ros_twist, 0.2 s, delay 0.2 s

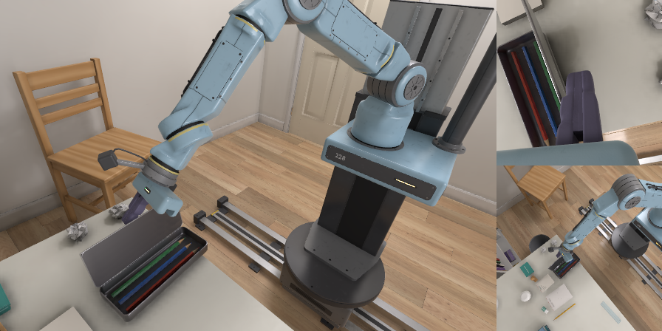R 740 -232 93, 66 -8 -75, -12 -99 0, 0. Camera 906 155 467, -68 -50 -54, -64 77 8

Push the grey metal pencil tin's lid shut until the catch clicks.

twist: {linear: {x: -0.007, y: 0.092, z: 0.006}, angular: {x: 0.00, y: 0.00, z: 0.00}}
gripper: {position: 0.000}
